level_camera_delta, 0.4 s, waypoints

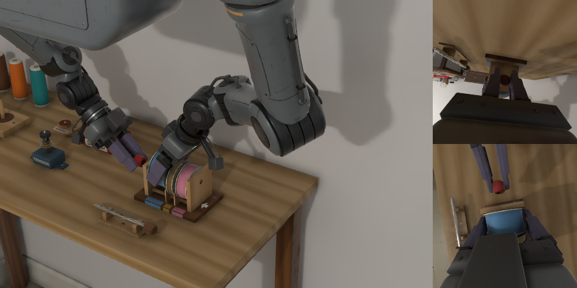R -121 841 1305, -43 86 28, 55 0 83, 81. L -192 850 1350, 64 65 -42, 55 0 83, 23. Base. Camera 909, -1 51 86, 100 2 0

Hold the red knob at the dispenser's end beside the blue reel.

R500509500500500500513 L501500501500500499477 B500500500
